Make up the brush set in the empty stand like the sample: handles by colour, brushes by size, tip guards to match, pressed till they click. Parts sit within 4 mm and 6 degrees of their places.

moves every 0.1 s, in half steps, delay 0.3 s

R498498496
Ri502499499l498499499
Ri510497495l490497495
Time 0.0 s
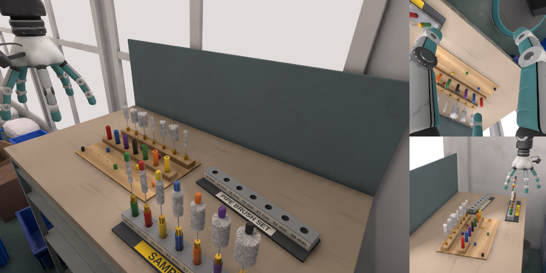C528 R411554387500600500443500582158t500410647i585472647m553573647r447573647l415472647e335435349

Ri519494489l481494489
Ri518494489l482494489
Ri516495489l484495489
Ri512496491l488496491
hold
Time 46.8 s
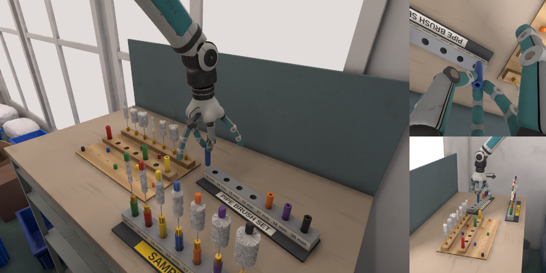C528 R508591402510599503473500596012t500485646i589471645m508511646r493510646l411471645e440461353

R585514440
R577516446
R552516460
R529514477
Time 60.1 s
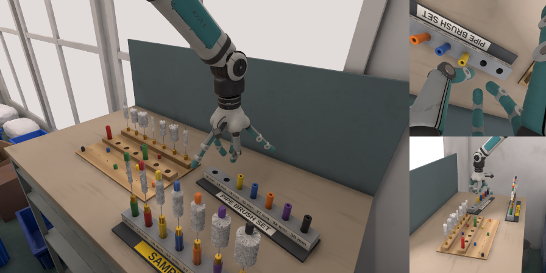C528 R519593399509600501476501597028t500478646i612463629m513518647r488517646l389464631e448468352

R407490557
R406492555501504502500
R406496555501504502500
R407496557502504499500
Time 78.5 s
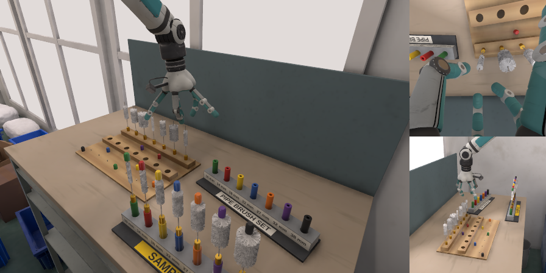C528 R485581435515599495524501597049t500468647i613463629m519526647r481526646l387463629e427463367

R417494568501518497500
R416500566501518497500
R420506564499518498500
R426520559499518498500
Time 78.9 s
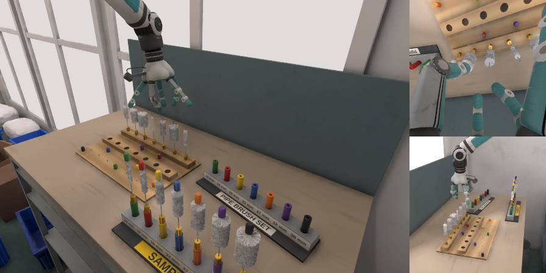C528 R467578451516598493538501593049t500468647i613463629m519526647r481526646l387463629e418465375

R437532549501514497500
R461534529501508497500
R485526509
R497514499
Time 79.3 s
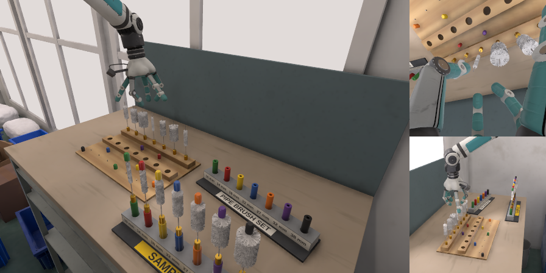C528 R449580465517598489550501586049t500468647i613463629m519526647r481526646l387463629e411474384

hold
hold
R499496498
R499498498
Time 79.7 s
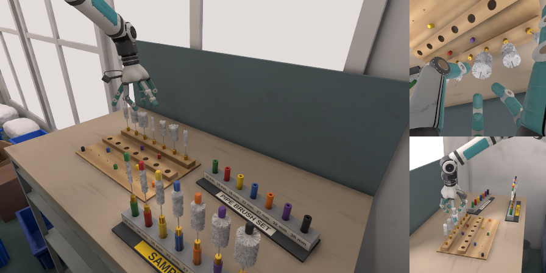C528 R444586470518598489554500584049t500468647i613463629m519526647r481526646l387463629e409480388

R497506499
R496516500
R497526499
R498534496t500502500m498498500r501499500
R498530496t500505500m497495500r503497500
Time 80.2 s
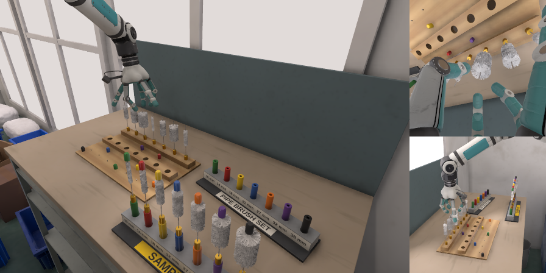C528 R444587470518598489553500584049t500468647i613463629m519526647r481526646l387463629e409480388

R498520496t500505500m496495500
R501508497t500505500m496495500r502496500
R501500497t500505500m496495500r502496500
Rt500505500m496495499r502496500
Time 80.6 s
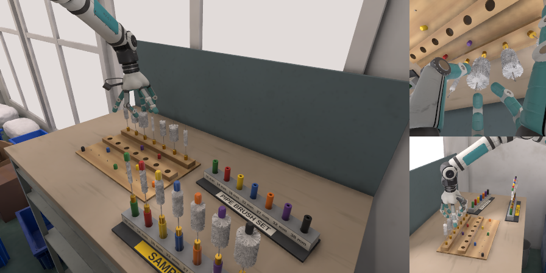C528 R443594470518598489553500585045t500470647i613463629m518524647r482525646l387463629e409484390

Rt500501500m498497499r503496500
R498496496t500505498m497495498r502497499
R498484496t500515492i496502504m492489493r507491494l502501502
R499466498t500524486i494502505m487482488r512485489l505502505
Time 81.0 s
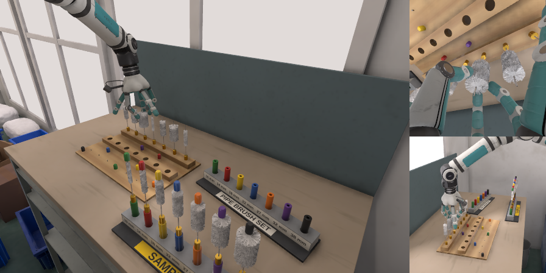C528 R444595470518598489553500585035t500475647i613463629m514520647r484521647l387463629e409485390

R501440497t500526484i494502505m486480486r513483488l506502505
R500416496i494502505l506502505
R500398496t500522488i494502505m488482489r511485491l506502505
R503392492t500517491i494502504m491485491r508489493l506502505
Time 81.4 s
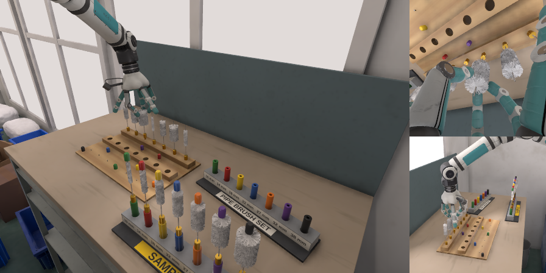C528 R443592470518598489553500585031t500477646i610464632m513519647r485520646l389464631e409483389

R514392482i494502504l506502505
R527398472501500502500i494502504
R541412456i493502504
R555428443i493502504
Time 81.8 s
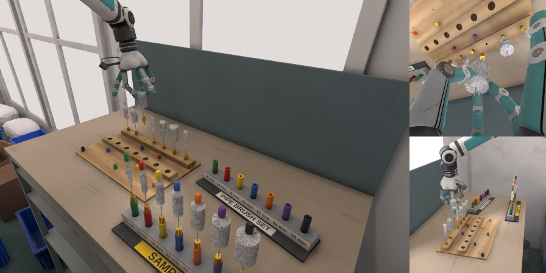C528 R444572470518598489553500585031t500477646i603467637m513519647r486520646l396466637e408473384

R567448431i493502504
R573468426500498500500i494502503
R576484422
R578494421
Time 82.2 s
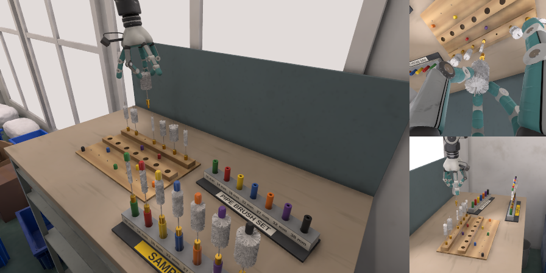C528 R452553462517598490553500585031t500477646i595469642m513519647r485520645l400468640e410462375

R578502421
R577508424
R577512424500500500500
R576514422
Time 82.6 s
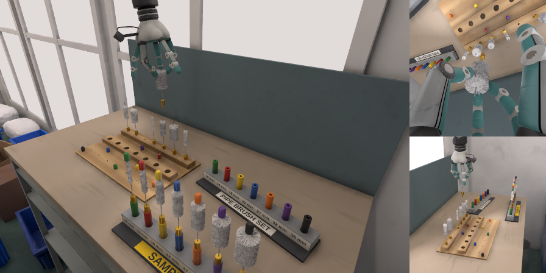C528 R469549445517598490552500585031t500477646i589471645m513519647r485520645l400468640e415454365

R576514422500498500500
R576514422
R576514422
R576514422500500500500
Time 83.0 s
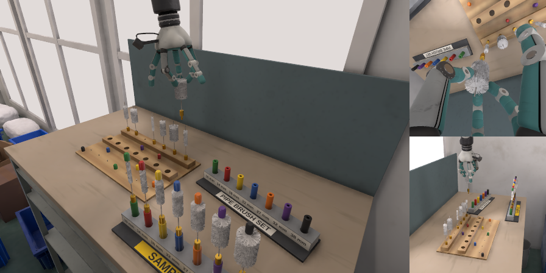C528 R486552429516598490552500585031t500477646i589471645m513519647r485520645l400468640e421451358

R576514422
R576514422
R576514422
R576514422500500500500
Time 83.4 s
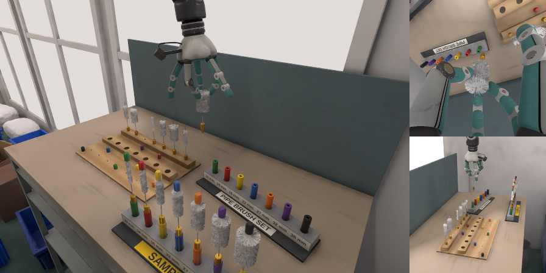C528 R503555413516598491551500586031t500477646i589471645m513519647r485520645l400468640e428451352

R576516422m492484491
R576514422
R576514422500498500500
R577514424
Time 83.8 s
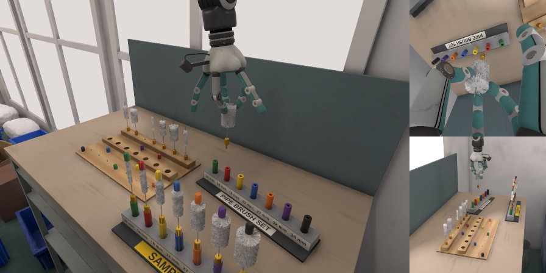C528 R520559396515598491551500586031t500477646i589471645m513519647r485520645l400468640e436454347

R576518422
R574518423t500518490m491484490r508488493
R574518423t500520490m490483490r509487493
R575520425
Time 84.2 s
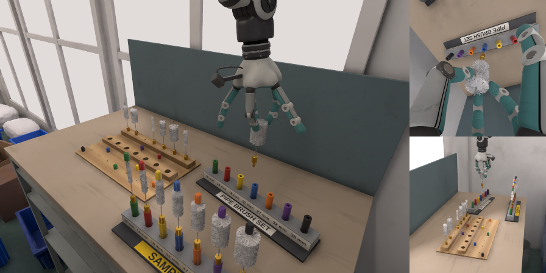C528 R537562380515599491550500586031t500477646i589471645m513518647r486520645l400468640e446459341

R571524429
R562528438
R540524457t500521488m490482489r510486492
R520520477t500522487m489481488r510485491
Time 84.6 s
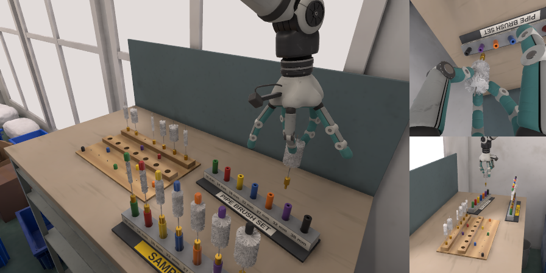C528 R554567363515599491550500586031t500477646i589471645m513518647r486520645l400468640e456467336

R507508490t500523486m488480487r511484490
R501502497
hold
hold
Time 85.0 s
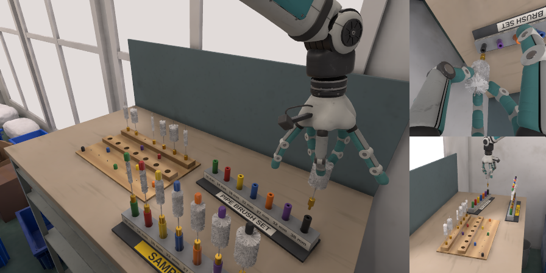C528 R564573354515599491551500586031t500477646i589471645m513518647r486520646l400468640e462476332

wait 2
R496496500
hold
R496498500
hold
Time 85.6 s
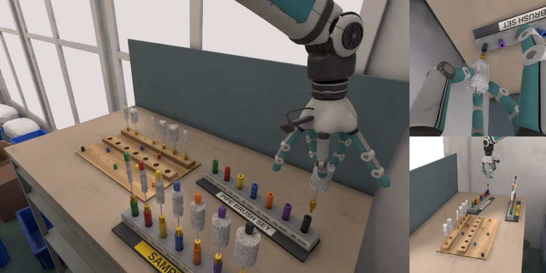C528 R564573353515598491551500586031t500477646i589471645m513518647r486520646l400468640e463476332

hold
hold
R497506499
R497516499498498501500
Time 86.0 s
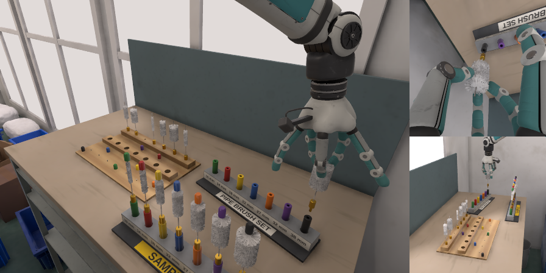C528 R564573354515598491551500586031t500477646i589471645m513518647r486520646l400468640e462476332

R497524499
R497526499500500500500
R497524499
R497522499
R497522499
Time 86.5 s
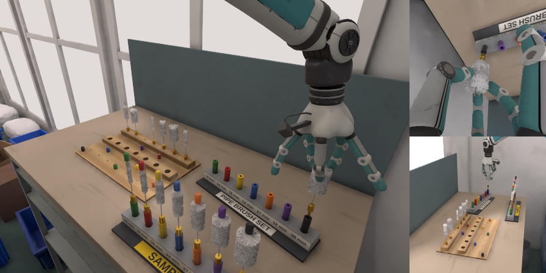C528 R564577354515598490550501587031t500477646i589471645m513518647r486520646l400468640e463478333

R497524499
R497532499t500523486m489479487r511483490
R497542499t500524486m487481488r512483490
R496542497
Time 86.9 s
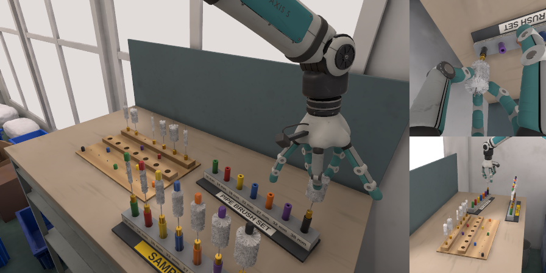C528 R564582354515598491550501587031t500477646i589471645m513518646r486520645l400468640e464480333

hold
R493526494
R494510496
R496498495
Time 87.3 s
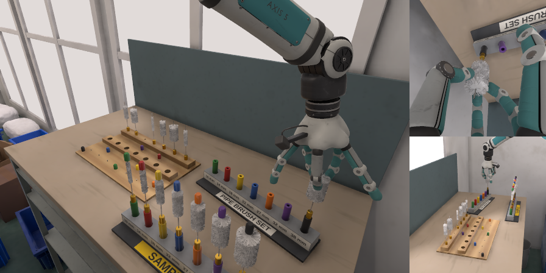C528 R564582354517598491550500587030t500478645i589471645m511519646r484520645l400468640e465481333

R498486496
R496482497
R496480497t500521488m489481489r512485491
Rt500516491i499501501m492485491r510488493
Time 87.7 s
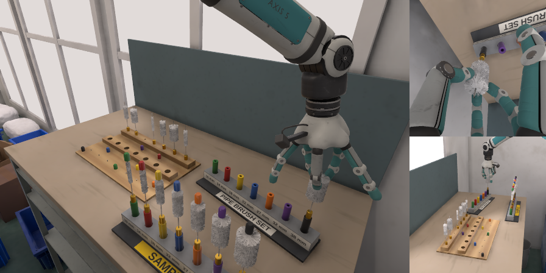C528 R564582354515598490550501587031t500478645i589471645m511519646r484519646l400468640e464480333

hold
Rt500517491m491485491
Rr509488493
hold
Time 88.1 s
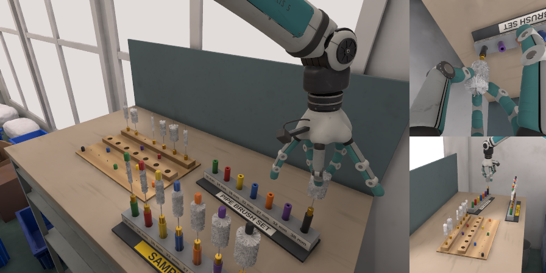C528 R564579354515598491550501587031t500477646i589471645m511519647r484520646l400468640e464478333

R497502499
R497508499
R497512499
R497510499t500513493m493489494r507491495
R497506499t500505498m498496498r502497498
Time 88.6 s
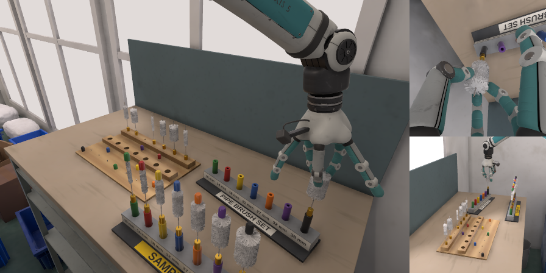C528 R564580354515598491550501587031t500477646i588472646m511519646r484520646l400468640e464479333

R497502499t500499500m501500500r500501500
Rm501501500
R499500498t500499500r500501500
Rm501501500
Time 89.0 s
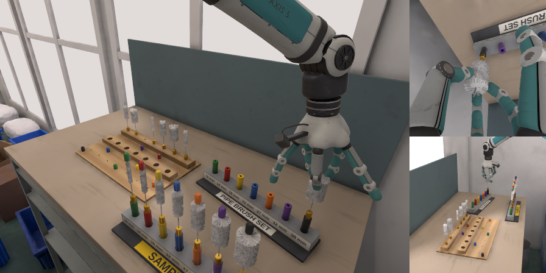C528 R564582354515598491550501587033t500476646i588472646m512520647r483520646l400468640e464480333

Rt500497500m502502500r498502500
Rt500493500i508497496m506507500r496506500l496499497
Rt500493500i513495492m506505500l494498495
Rt500496500i513496492r499504500l490497492
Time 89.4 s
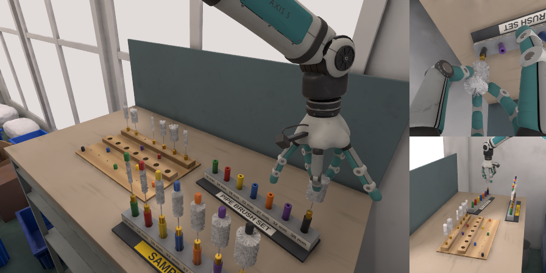C528 R564582354515598490550501587036t500474646i588472646m513521647r483521646l400468640e464480333

R497496499i514495490r501501500
R497484499i513496490l493497494
R493472503t500501501i511497492m499498500r500500501l496498496
R475466523t500503501i506498495r502497501
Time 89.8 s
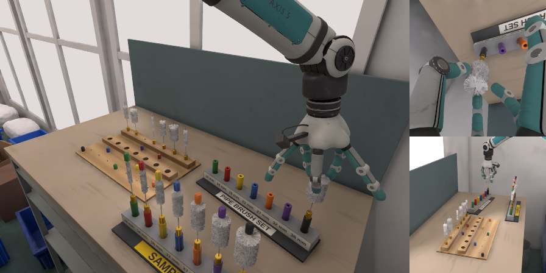C528 R564582354515598490550501587049t500468646i600467639m519526647r480527646l393466634e464480333

R452468544t500506498i501499499m497495498r503496499l499500499
R436476561t500502500i501500499m499499500r501499500l498500498
R427488570t500503499m499498499r501498499
R424496573499500498500t500498501i501500499m501501501r500500501l497499497
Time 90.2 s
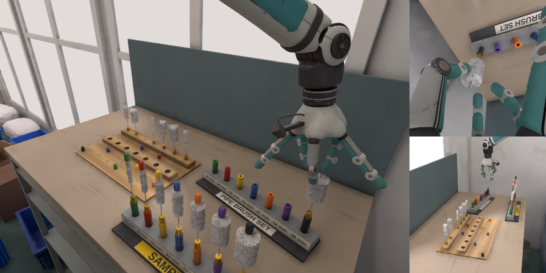C528 R561577357515598491550501587046t500470647i612464630m518525647r481526647l389464631e462476334

R425500575
R425504575
R424506573
R423506571500502500500
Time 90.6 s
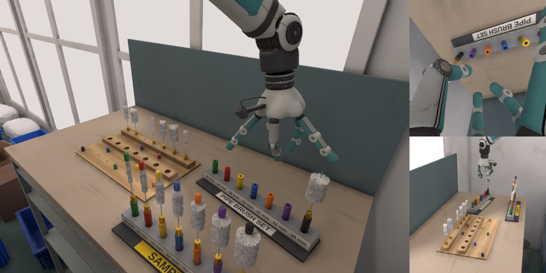C528 R545575373516598490550501587042t500472646i613464629m517523646r483524647l390464631e454467340

R424504573
R426506572
R426506572
R426504572
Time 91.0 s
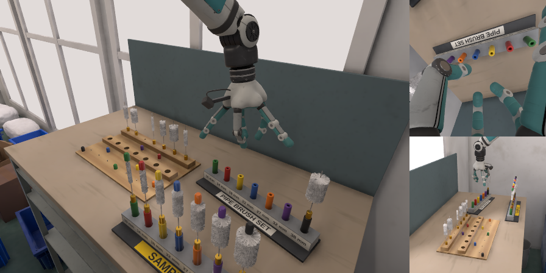C528 R529576389516598489551501586044t500470647i613464629m518524647r483524647l389464631e446462347

R426504572
R425506571502500499500
R425506571
R426506572500500500500
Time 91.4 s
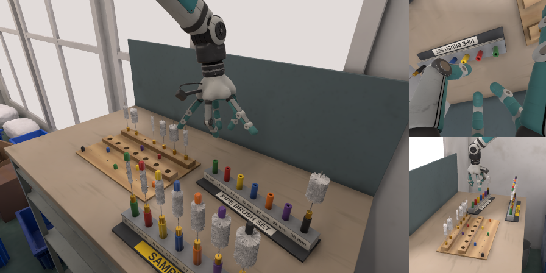C528 R512578406517598489551501586044t500470647i613464629m518524647r483524647l389464631e439461354

R426508572
R426508572
R427510570502500499500
R433516565
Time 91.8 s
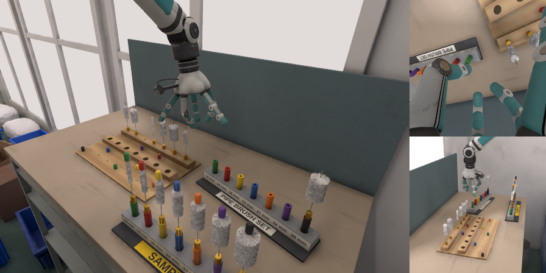C528 R496579423517598489551500586044t500470647i613464629m518524647r483524647l389464631e432461362

R440520557500500500500
R458520537
R478518519
R494510505
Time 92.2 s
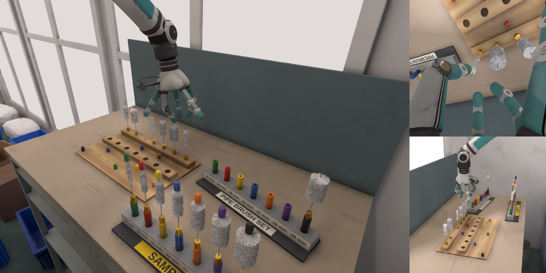C528 R481583438518598489551500586044t500470647i613464629m518524647r483524647l389464631e426465370

hold
R498498496
hold
hold
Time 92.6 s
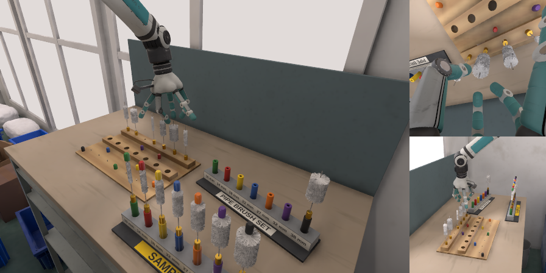C528 R477586443518598489551500586044t500470647i613464629m518524647r483524647l389464631e424469375

hold
R502496495
hold
R502498495
hold
